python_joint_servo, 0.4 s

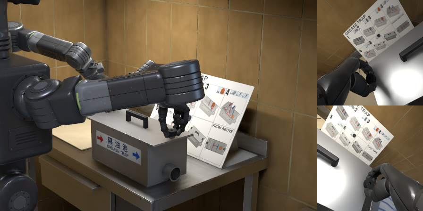R joints 113 54 -113 125 61 -69 80, 448 -196 174, 0 0 -100, 100 -2 0, 23, tips 15 29 124, 24 68 125, 6 66 125, -10 40 63, -21 39 56. L joints 104 45 -102 122 60 -74 81, 454 140 174, -1 0 -100, -100 3 1, 24, tips 16 -28 124, 24 -66 125, 7 -68 125, -9 -40 61, -20 -39 56. Torso joints 324. Base. Camera -600 -1310 723, 64 71 -29, 75 -66 1
right.servo_j([1.978, 0.936, -1.973, 2.179, 1.063, -1.198, 1.396])
right.gripper.move(0.023)
right.move_thumb(0.015, 0.029, 0.124)
right.move_index(0.024, 0.068, 0.125)
right.move_middle(0.006, 0.066, 0.125)
right.move_ring(-0.010, 0.040, 0.063)
right.move_little(-0.021, 0.039, 0.056)
left.servo_j([1.823, 0.793, -1.788, 2.131, 1.044, -1.299, 1.416])
left.gripper.move(0.024)
left.move_thumb(0.016, -0.028, 0.124)
left.move_index(0.024, -0.066, 0.125)
left.move_middle(0.007, -0.068, 0.125)
left.move_ring(-0.009, -0.040, 0.061)
left.move_little(-0.020, -0.039, 0.056)
torso.move(0.324)
base.move(0.000, 0.000, 0.000)

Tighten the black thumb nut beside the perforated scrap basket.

right.servo_j([1.954, 0.682, -1.945, 2.068, 1.196, -1.649, 2.111])
right.gripper.move(0.008)
right.move_thumb(0.018, 0.053, 0.115)
right.move_index(0.022, 0.052, 0.121)
right.move_middle(0.006, 0.054, 0.120)
right.move_ring(-0.010, 0.041, 0.059)
right.move_little(-0.020, 0.039, 0.054)
left.servo_j([1.837, 0.929, -1.818, 2.011, 1.442, -0.860, 0.407])
left.gripper.move(0.009)
left.move_thumb(0.017, -0.053, 0.115)
left.move_index(0.022, -0.055, 0.122)
left.move_middle(0.005, -0.054, 0.120)
left.move_ring(-0.010, -0.041, 0.057)
left.move_little(-0.021, -0.040, 0.053)
